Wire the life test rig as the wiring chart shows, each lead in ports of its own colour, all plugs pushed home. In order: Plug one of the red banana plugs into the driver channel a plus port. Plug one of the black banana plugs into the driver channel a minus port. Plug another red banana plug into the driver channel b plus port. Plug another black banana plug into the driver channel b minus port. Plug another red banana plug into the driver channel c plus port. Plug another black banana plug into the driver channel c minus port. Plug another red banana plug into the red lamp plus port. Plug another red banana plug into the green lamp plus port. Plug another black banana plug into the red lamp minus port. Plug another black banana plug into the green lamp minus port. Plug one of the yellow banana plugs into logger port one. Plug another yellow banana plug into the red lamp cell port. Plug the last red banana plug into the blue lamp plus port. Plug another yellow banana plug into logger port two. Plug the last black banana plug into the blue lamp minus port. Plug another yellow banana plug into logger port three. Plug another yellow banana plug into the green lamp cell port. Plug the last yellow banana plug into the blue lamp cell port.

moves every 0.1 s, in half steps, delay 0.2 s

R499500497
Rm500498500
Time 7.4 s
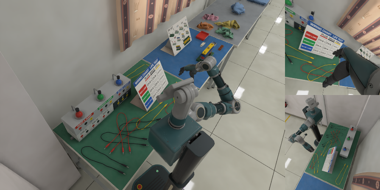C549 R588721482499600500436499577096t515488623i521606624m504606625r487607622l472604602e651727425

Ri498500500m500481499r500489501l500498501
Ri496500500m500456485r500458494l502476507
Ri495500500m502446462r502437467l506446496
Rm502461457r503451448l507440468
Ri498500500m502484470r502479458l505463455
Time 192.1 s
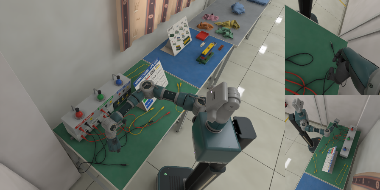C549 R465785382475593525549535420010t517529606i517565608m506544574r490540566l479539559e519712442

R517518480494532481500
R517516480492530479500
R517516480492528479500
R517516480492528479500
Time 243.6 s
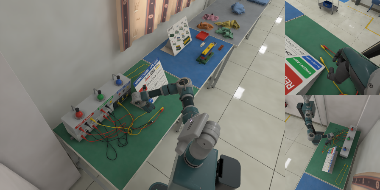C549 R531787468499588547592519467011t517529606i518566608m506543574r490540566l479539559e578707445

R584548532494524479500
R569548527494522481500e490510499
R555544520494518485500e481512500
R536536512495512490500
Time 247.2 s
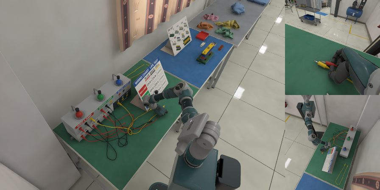C549 R557812475525589538583500444000t518535606i521556608m506544569r490540561l479540555e576715444

R498466493t501505498i499495498m500500497l500501498
R497472495t501505498m500500497r500501497l500501498
R499484497m500500497l500501498
Rm500501498
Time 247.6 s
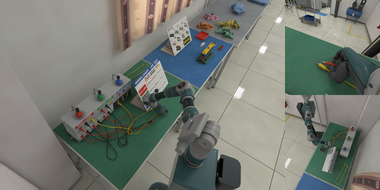C549 R557806474525589538583500444000t517535606i519556608m506544565r490540558l479541553e579712444

Rr499501499l500501499
hold
R499490496501496503500
R496474494503490505500r500502499
R485458489501480509500
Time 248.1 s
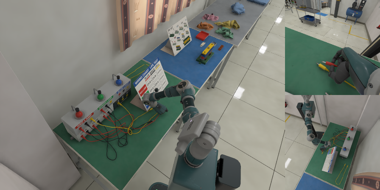C549 R557806474525589538583500444000t517535606i519556608m506545563r490542556l478542551e579712444

R468450481500472513500
R451450476501466515500
R438454476501466515500
R431462473497466516500
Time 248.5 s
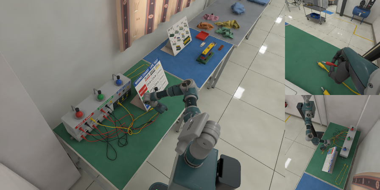C549 R552797472512590541590507458001t517535606i519556608m506545563r490543556l478542551e586707444

R425466473497466516500
R420470474497466516500
R415474477497466516500
R410478479495466515500
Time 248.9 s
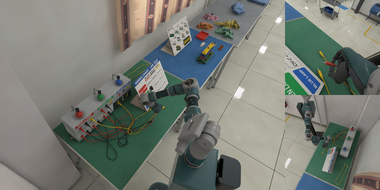C549 R534789467490591540597518484001t517535606i519556608m506545563r490543556l478542551e585706444

R409478483494466517500e469492505
R408480487494466517500
R410482492495466515500
R411486501495466515500
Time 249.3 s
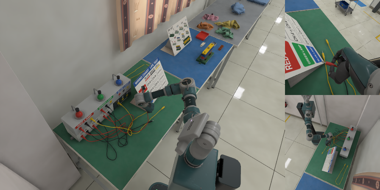C549 R514785463470590531595529506000t517535606i519556608m506545563r490543556l478542551e578705445

R413486510496466518500
R419486518497466516500i501494497
R425486524497466516500t501507497i501493496
R434488533497464516500t501508496i501492496
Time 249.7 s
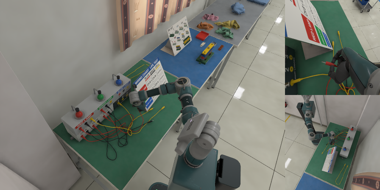C549 R495782465455587519588540528000t517535606i519556608m506545563r490543556l478542551e571706445

R447490542497464516500t501509495i501491495
R459492548498464514500t501510495
R469494549498466514500t502511494i502490494
R478494543498468512500
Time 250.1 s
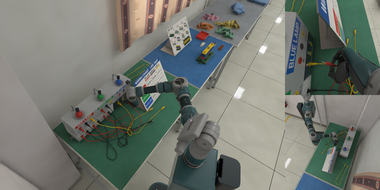C549 R483781472444583505575548545000t517535606i519556608m506545563r490543556l478542551e569706445

R487496534497472510500
R493498523498478508500
R496500513496486505500t502508496i497492496m500501499
R497500503497492503500t502505497i496495497
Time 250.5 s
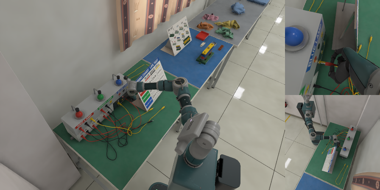C549 R479780480439578490560554559000t517535607i523556608m506545563r490543556l478542551e570707445

R499500497499496502500
hold
Ri501496498
hold
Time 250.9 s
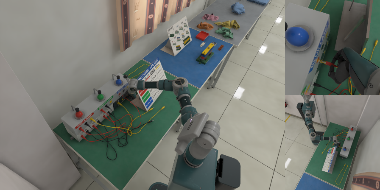C549 R478780481438577485556557561001t518534606i519556608m506546562r490543556l478542551e570707445

hold
R497498503502496501500
R493498508501494503500
R494498506501494503500
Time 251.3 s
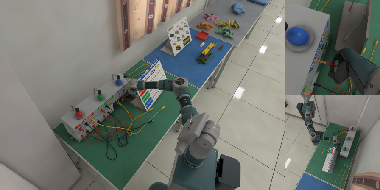C549 R478780481438577485555556561001t518535606i519556608m506546562r490543556l478542551e569707445

R495498503501496503500
R495496503
R495496503
R495498503
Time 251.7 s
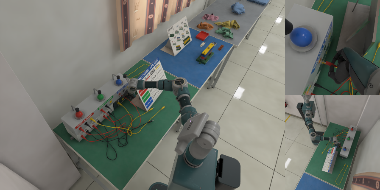C549 R476780483437576484552557564001t518535606i519556608m506546562r490543556l478542551e569707445

R495498503
R495498503
R496498501
hold
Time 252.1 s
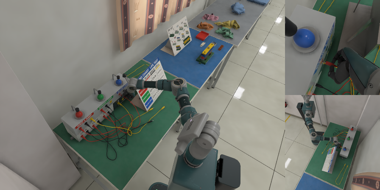C549 R475780484437576484552557564001t518535606i519556608m506546562r490543556l478542551e567708445

hold
R493498502t501506498i501494497m500499501
R488498505t501510496i501491495r500500501
R485496506t502512494i502489493
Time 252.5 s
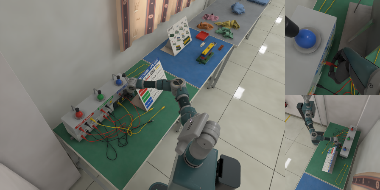C549 R474780485437576484552557564001t517535606i519556608m506545562r490543556l478542551e566708445

R486496504t503514493i503487492
R487496502t503516491i503485490
R486494504t504517490i504483489r500500499
R484494505t504519489i504482487
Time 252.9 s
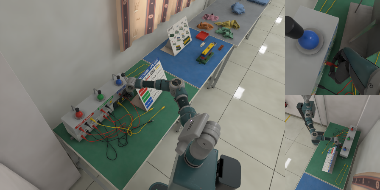C549 R473780485437576484552557563000t516535606i519556608m506545563r490543556l478542551e564708445

R482494505t505521487i505480485
hold
hold
hold
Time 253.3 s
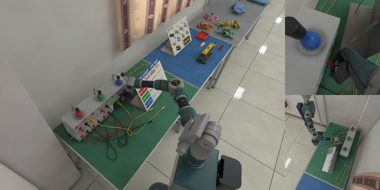C549 R471780486437576484553557563000t516536605i519556608m506545563r490543556l478542551e562709444

hold
R497496497t503512494i503488493
R503498497t500501500i500498500
R504498495t500499500i500501500e504494501
R503496497i500501500
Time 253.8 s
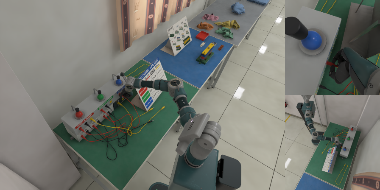C549 R471780486437576484552557563000t516536606i518556608m506545563r490543556l478542551e562708445

R509482497501496498500
R515466494502492494500t500499500i500501500
R506448481502484486500t500493501i499508499m500499502r500499502l500499501
R488440465505478478500t500488501i498513499m500499506r500498504l500498504
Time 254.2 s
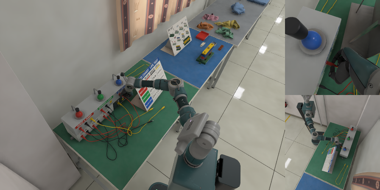C549 R472778486438577483552556565002t516535606i518559609m506545563r490543556l478542551e564706445

R474436456506474475500t500484501i498516499r500499503l501497504
R467436452505472472500t499490500m500500506r500499506l501499505
R469436454504470474500t500495500m500500505
R468438456503468478500m500500504r500500503l500500503
